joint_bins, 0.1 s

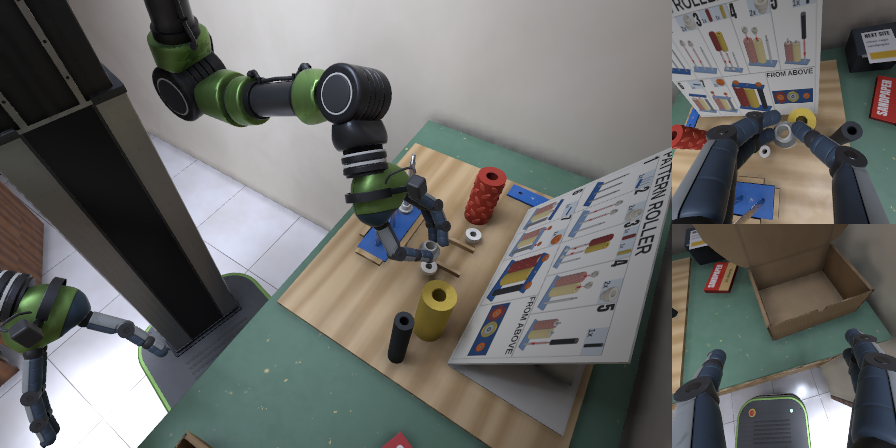R joints -2 -41 129 50 -55 57, 358 -144 179, 70 0 -71, 1 -100 0, 126, tips 0 -75 146, 12 74 147, -12 74 147. L joints 15 -12 122 31 -78 67, 520 299 228, 64 32 -70, 18 -95 -26, 14, tips 0 17 146, 12 -12 146, -12 -16 147. Torso joints 802. Base. Camera 678 -9 687, -48 40 -78, 67 74 -4

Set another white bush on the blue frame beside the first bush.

128 128 128 128 128 128 255 128 128 128 128 128 128 128 128 128 147 122 133 138 116 110 20 128 128 128 128 128 128 128 128 128 128 128 128 128
